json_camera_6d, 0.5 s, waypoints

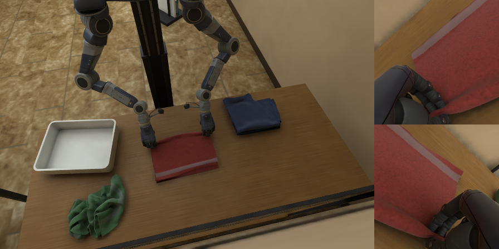R -194 113 1165, 4 58 81, 27 78 -57, 6, tips 16 37 124, 21 59 126, 4 57 125, -13 51 122, -27 52 109. L 103 50 1198, 3 58 81, -20 -80 57, 6, tips 17 -35 124, 21 -55 125, 4 -57 125, -12 -50 122, -28 -52 110. Base. Camera 1079, -1 -50 -86
{"right": {"position": [-0.194, 0.113, 1.165], "rotation": [0.962, -0.244, 0.122, 0.269, 0.777, -0.569], "gripper": 0.006, "thumb": [0.016, 0.037, 0.124], "index": [0.021, 0.059, 0.126], "middle": [0.004, 0.057, 0.125], "ring": [-0.013, 0.051, 0.122], "little": [-0.027, 0.052, 0.109]}, "left": {"position": [0.103, 0.050, 1.198], "rotation": [-0.980, 0.175, -0.092, -0.196, -0.795, 0.574], "gripper": 0.006, "thumb": [0.017, -0.035, 0.124], "index": [0.021, -0.055, 0.125], "middle": [0.004, -0.057, 0.125], "ring": [-0.012, -0.050, 0.122], "little": [-0.028, -0.052, 0.110]}, "base": [0.000, 0.000, 0.000]}

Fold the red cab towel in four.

{"right": {"position": [-0.193, 0.105, 1.138], "rotation": [0.960, -0.250, 0.127, 0.277, 0.780, -0.561], "gripper": 0.000, "thumb": [0.018, 0.057, 0.116], "index": [0.020, 0.044, 0.121], "middle": [0.005, 0.051, 0.122], "ring": [-0.013, 0.050, 0.122], "little": [-0.027, 0.052, 0.109]}, "left": {"position": [0.105, 0.042, 1.168], "rotation": [-0.980, 0.178, -0.091, -0.198, -0.797, 0.571], "gripper": 0.001, "thumb": [0.017, -0.058, 0.115], "index": [0.020, -0.042, 0.120], "middle": [0.004, -0.051, 0.122], "ring": [-0.012, -0.050, 0.122], "little": [-0.028, -0.052, 0.110]}, "base": [0.000, 0.000, 0.000]}
